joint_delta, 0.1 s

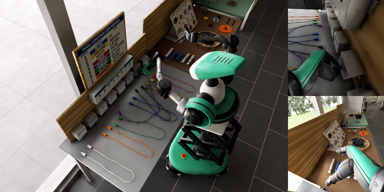R joints 150 86 -112 133 -128 103 -42, 495 -399 263, 70 1 -71, 1 -100 0, 96, tips 15 -12 123, 21 106 124, 4 106 125, -13 107 122, -28 104 102. L joints 100 -14 -91 46 -132 99 -12, 667 -67 67, 62 -12 -78, 7 -98 21, 7, tips 14 -33 123, 15 -64 125, 6 -45 63, -10 -43 56, -22 -41 51. Torso joints 159. Base. Camera -14 975 1353, 32 -52 -79, -85 -52 0

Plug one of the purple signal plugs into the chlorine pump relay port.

Rt500500500i500500500m500500500r500500500l500500500 L500500500500500500500507t501507501i499498500m500501508r500502507l501502506 B500500500
